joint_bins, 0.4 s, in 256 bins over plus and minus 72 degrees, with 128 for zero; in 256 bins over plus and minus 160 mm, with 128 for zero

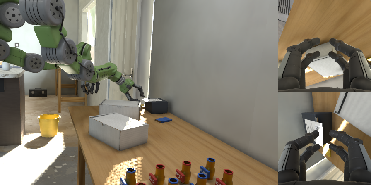R joints -29 32 18 43 117 75 40, 740 -11 92, 71 -30 -64, -59 24 -77, 22, tips 18 -19 147, 18 19 146, -18 18 146, -18 -19 146. L joints 1 -23 81 54 144 136 -29, 497 147 121, 8 -24 -97, 95 31 0, 20, tips 18 18 147, 18 -18 147, -18 -18 147, -18 18 147. Torso joints 753. Base. Camera -247 -1047 372, 68 72 -17, 73 -68 6

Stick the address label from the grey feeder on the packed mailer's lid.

133 146 115 113 130 114 137 28 128 132 128 128 124 128 128 125 128 128 132 128 128 128 128 128 128 128 128 40 128 128 128 128 128 128 128 128 128 128 128 128 128 128 128 128
